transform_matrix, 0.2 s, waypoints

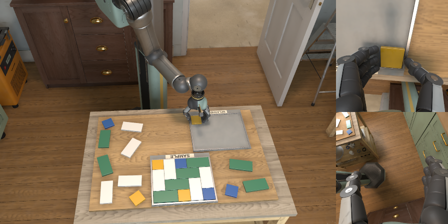R 316 -376 1332, 40 46 -80, 74 -67 -1, 126, tips 0 -75 145, 23 74 147, 0 74 147, -23 74 147. L -63 537 885, -2 1 -100, 87 -48 -2, 51, tips 0 35 145, 23 -34 147, 0 -34 147, -23 -34 147. Base. Camera 597 1315 2063, -36 -56 -75, -84 54 0
right matrix: 0.536 0.744 0.398 0.316 0.589 -0.668 0.455 -0.376 0.605 -0.010 -0.796 1.332; gripper: 0.126; thumb: 0.000 -0.075 0.145; index: 0.023 0.074 0.147; middle: 0.000 0.074 0.147; ring: -0.023 0.074 0.147
left matrix: 0.484 0.875 -0.022 -0.063 0.875 -0.484 0.010 0.537 -0.002 -0.024 -1.000 0.885; gripper: 0.051; thumb: 0.000 0.035 0.145; index: 0.023 -0.034 0.147; middle: 0.000 -0.034 0.147; ring: -0.023 -0.034 0.147
base: 0.000 0.000 0.000

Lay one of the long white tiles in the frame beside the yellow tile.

right matrix: 0.536 0.744 0.398 0.316 0.589 -0.668 0.455 -0.376 0.604 -0.009 -0.797 1.332
left matrix: 0.481 0.877 -0.021 -0.063 0.877 -0.481 0.015 0.537 0.003 -0.025 -1.000 0.886; gripper: 0.058; thumb: 0.000 0.039 0.145; index: 0.023 -0.037 0.147; middle: 0.000 -0.037 0.147; ring: -0.023 -0.037 0.147
